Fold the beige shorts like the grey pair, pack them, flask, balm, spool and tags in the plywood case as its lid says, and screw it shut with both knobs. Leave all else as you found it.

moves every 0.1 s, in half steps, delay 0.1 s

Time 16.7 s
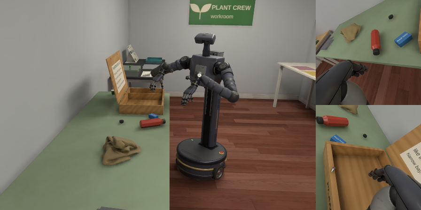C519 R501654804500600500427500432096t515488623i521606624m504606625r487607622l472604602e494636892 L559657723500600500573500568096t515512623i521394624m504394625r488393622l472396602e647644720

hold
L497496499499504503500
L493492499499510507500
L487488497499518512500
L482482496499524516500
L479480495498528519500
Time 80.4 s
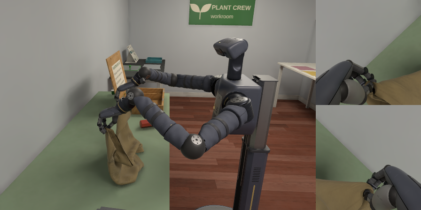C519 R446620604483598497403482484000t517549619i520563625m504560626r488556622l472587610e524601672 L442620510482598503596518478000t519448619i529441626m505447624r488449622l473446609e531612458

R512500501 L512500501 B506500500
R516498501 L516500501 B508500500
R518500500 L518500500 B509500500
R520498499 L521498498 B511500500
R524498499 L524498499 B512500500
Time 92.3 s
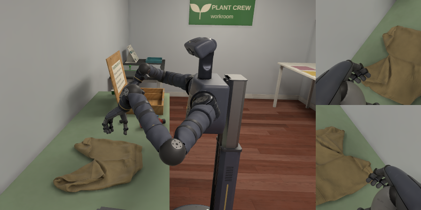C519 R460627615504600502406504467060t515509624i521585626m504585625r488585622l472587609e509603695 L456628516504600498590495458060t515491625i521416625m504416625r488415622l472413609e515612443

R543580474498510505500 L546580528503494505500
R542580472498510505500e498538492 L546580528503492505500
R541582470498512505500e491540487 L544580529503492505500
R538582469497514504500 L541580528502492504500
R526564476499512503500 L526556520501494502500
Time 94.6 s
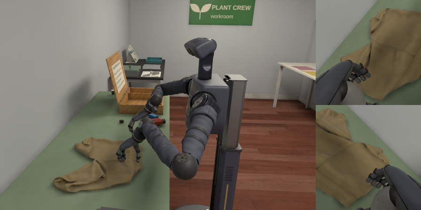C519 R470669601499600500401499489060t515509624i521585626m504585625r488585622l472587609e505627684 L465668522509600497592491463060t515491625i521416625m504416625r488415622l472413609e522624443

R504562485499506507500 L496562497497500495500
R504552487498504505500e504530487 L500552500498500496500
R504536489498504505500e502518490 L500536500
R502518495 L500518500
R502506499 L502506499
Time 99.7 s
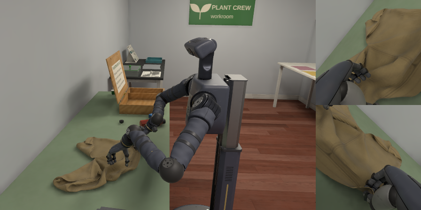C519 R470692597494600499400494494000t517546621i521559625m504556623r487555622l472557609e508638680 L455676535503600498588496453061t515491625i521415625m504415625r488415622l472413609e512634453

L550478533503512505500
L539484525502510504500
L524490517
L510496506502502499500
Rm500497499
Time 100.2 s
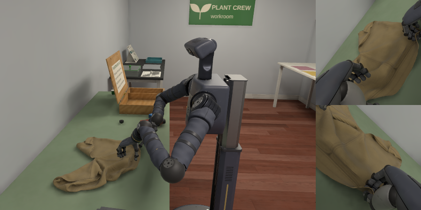C519 R470691597494600499400494494000t517546621i521559625m504556623r487555622l472556609e508638680 L463672541500600500585500447061t515491625i521415625m504415625r488415622l472413609e513634453

hold
hold
L501508506
L505520513501500502500
L507534523502500504500
L511546530502500504500
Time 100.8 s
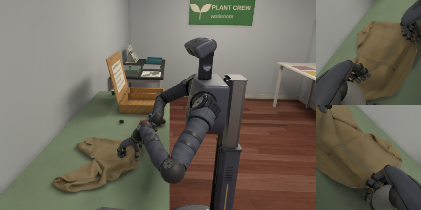C519 R470691597494600499400494494000t517546621i521559625m504556624r487555622l472556609e508638680 L464675543499600500585501447061t515491625i521415625m504415625r488415622l472413609e513637455

L510556529502500504500
L507562523502500504500
L504556516502500504500
L502544508502500504500
L501526502
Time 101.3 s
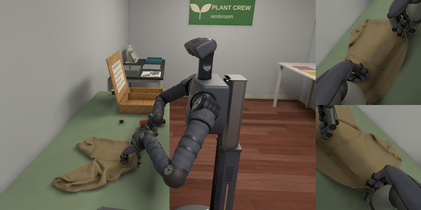C519 R470691597494600499400494494000t517546621i521559625m504556624r487555622l472556609e508638680 L466689549496600502585504447061t515491625i521415625m504415625r488415622l472413609e517646459

L502512499
hold
Lm500501500
Li500501500r500501500l500501500
Lt500491500i500510500m500509500r500509500l500505500
Lt500497500i500502500m500501500r500506500
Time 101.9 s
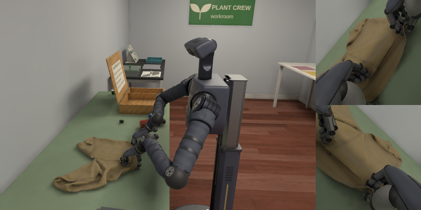C519 R470691597494600499400494494000t516546621i521559625m504556624r487555622l472556609e508638680 L466691549496600503584505447059t515491624i521417625m504417625r488417622l472415609e517646459

Lt501488499i500505500m500502500r500505500l500504500
Lt502479497i499509499m500504499r500503500l500504500
Lt502475496i499512499m500506499
Lt501480496i499513498m500508499r500505500l500505500
Rr500499500 Lt501487497i500511498m500508500r500507500l500507500
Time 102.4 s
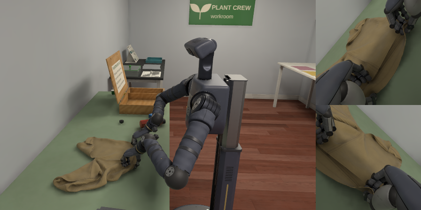C519 R470691597494600499400494494000t516546621i521559625m504556624r487555622l472556609e508638680 L466691549495600503584505447025t516466621i521428625m504425624r488424622l472422609e517646459

Lt500497500i500508499r500508500l500508500
Lt500495499i500509499m500506500r500507500l500507500
Lt500494499i500509499m500506500r500506500l500506500
Lt500492498i500509499m500505500
Lt500493498i500509498m500505500r500504500l501505500
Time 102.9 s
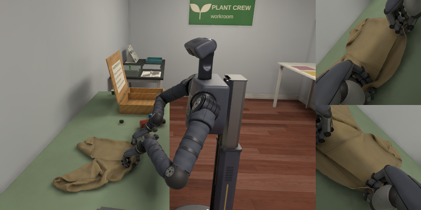C519 R470691597494600499400494494000t516546621i521559625m504556624r487555622l472556609e508638680 L466691549495600503584505447006t517457620i521437624m504435624r488435622l472432609e517646459

Lt500494498i499509498m500504500r500504500l501505500
Lt500494498m500505499r500505500l500505500
Li499509498
Lt501494498m500504499r500503500l500503500
Lt501493497i500510497r500502500
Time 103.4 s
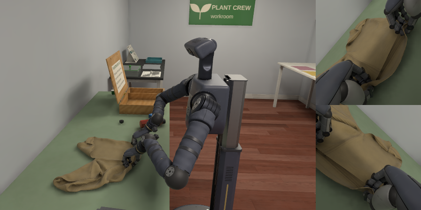C519 R470691597494600499400494494000t516546621i521559625m504556624r487555622l472556609e508638680 L466691549495600503584506447001t517455620i521439624m504440623r488441622l472439609e517646459

Lr500502500l500502500
Lt501492497i500510497m500504499r500502500
Ll500501500
L501504497i499511497l500501500
R498496501 L499496498t500491497m500504499r500501500l500502500
R496486500 L496484497
R494470501 L492464497t501490496i500511496r500502500
R491458500e485478501 L490446498i500512496m500504499l500501500e478476496
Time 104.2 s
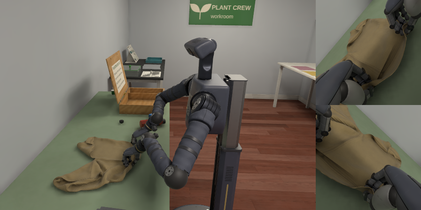C519 R470688597495600499400495494000t517546621i521559625m504555623r487555622l472556609e507637680 L465688549496600503585505447000t517455621i521440625m504441624r488444622l472442609e516645459

R487454500 L488438499t501489496
R482456500500498500500 L484438499r500501500
R480460501502496499500 L479440499i499512496m501504499r500501500l500501500
R476462501500494500500 L476442501t500488495i499513496m501505499r500502500
R476462501500494500500 L473442500l500502500
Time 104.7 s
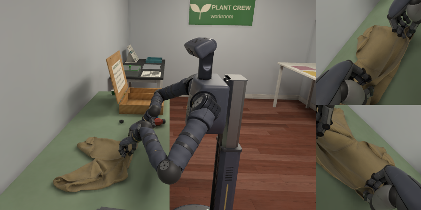C519 R465677597495600499401495491000t517546621i521559625m504555623r487554622l472556609e503631681 L460671549496600502585505447000t517455621i522440625m504442625r488446622l472443609e509639459

R474462502500494500500 L475442499m500505498
R478468500500494500500 L479448497t500487494i499514495r500501500
R482476500500496500500 L483460497m500505498
R491486500 L488476499
hold
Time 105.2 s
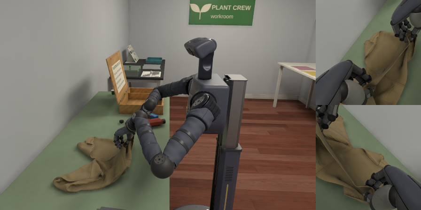C519 R460670598495600499401495487000t517546621i521559625m504555623r487554622l472556609e501626681 L455660549496600502585505447000t517456621i522441626m504443625r488447622l472445609e503634461

L500498500t500486494r500501500l501501500
hold
hold
Lm500505498
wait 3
Li498515495
hold
R496502502 L497502499
R489506501500498500500e498494501 L488508499500498500500t500485494m501505498r500501500l500501500
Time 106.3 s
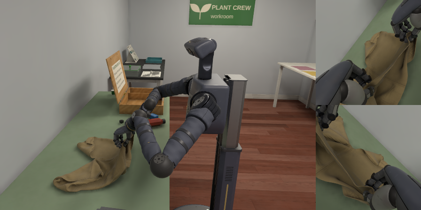C519 R459670598495600499401495487000t517546621i521559625m504555623r487554622l472556609e501626681 L455660549496600502585505447000t517456622i521441626m503444625r488448622l473446609e503634461

R480510501e497496499 L478516500500496500500
R471516501500498500500e497498499 L464526500500494500500
R465520502500496500500 L456532497500492500500
R463520503 L454532498500490500500t501485493i499516494r500501499
R463520503500496500500 L456532497501492502500
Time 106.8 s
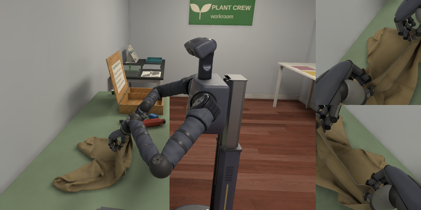C519 R452674598495600499401495485000t517546621i521559625m504555623r487554622l472556609e501626681 L445667549496600502588505452000t517455622i521441626m504444625r488449622l473447609e502637464

R465522502 L458536497501494502500
R467524501500498500500 L459538498498494501500e493508513
R467526501500498500500 L459538498498494501500
R468526503500496500500 L459538498
R468526503 L461540497500496500500m500506497
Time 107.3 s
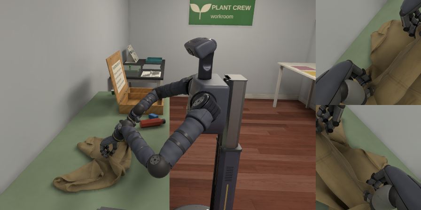C519 R442680598496600499402495482000t517546621i521559625m504555623r487554622l472556609e499627679 L434677549495600502590505456000t517455622i521441626m504444625r488450621l473447609e500640468

R472522503501498502500 L464536496500494500500
R477518503 L471528497
R485512501498498501500 L480518496501498502500
R494506501 L492508497
hold
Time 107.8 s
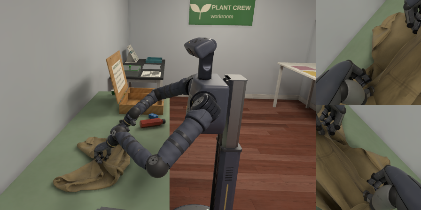C519 R437685598495600498402495480000t517546621i521559625m504555623r487554622l472556609e499629677 L427683548495600502591505459000t517455622i521441626m504444625r488450621l473447609e499642471

hold
Lm501505498
Rt500502499i500496498m500504501r500505500l500506501 Lt500495497i499508497m501499499r499493501l498494501
Rt499484503i500509500m500515502r500515501l499513502 Lt498514501i500493499m500487500r499485501l498485501
Rt498471504i500517501m500521502r500520500l500521501 Lt498527502i500483499m500482500r500475501l500476500
Rt498469503i500519501m500518501r500515500 Lt498529503i500480500r501481500l500482500
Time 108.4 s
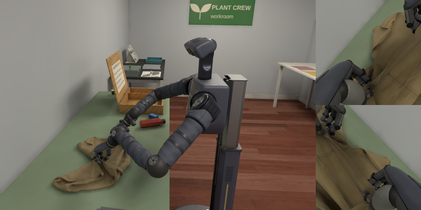C519 R437685599495600498402495480008t516540622i521562624m504563625r487563622l471565610e499629677 L427683548495600502591505459007t516461622i521439625m504438625r487440622l471438610e499642471

Rt499481501i500512500r500510499l501509499 Lt499519501i500486500m500488500r501488499
Rt500493500i500504500r500506499l501505499 Li500495500r500494499l501494499
L500500500t500502500m500496500
Rr500502500
hold
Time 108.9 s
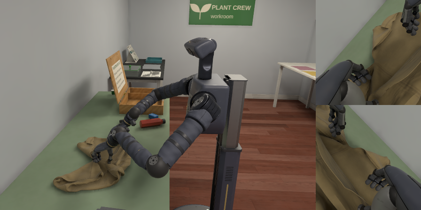C519 R437685599495600498402495480047t515516624i521578625m504577625r487578621l472579610e499629677 L427683548495600502591505459047t515485624i521422625m504422625r487422621l472420609e499642471

hold
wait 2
R499480503502500499500t500499500i500501500m500501500r500501500l500501500 L499482498499500498500m500499500r500499500l500499500
R499462503501500497500t500498500i500503500m500503500r500502500l500503500e491476505 L500464496t500502500i500498500m500498500r500498500l500498500
R499448503500500496500e487466506 L500450496498500496500
R504444504502500495500t500497500i500503500m500503500r500503500l500503500 L505448493497500495500t500503500i500497500m500497500r500497500l500497500
